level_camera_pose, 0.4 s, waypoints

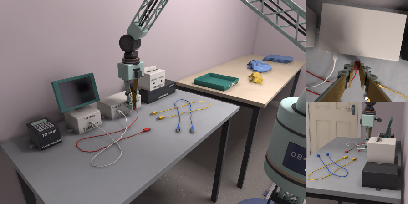R -111 471 1059, 0 100 0, 66 0 75, 18. Camera 1358, 0 39 92, 100 -1 0
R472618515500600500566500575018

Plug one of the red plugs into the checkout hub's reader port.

R471618515500600500566500575000
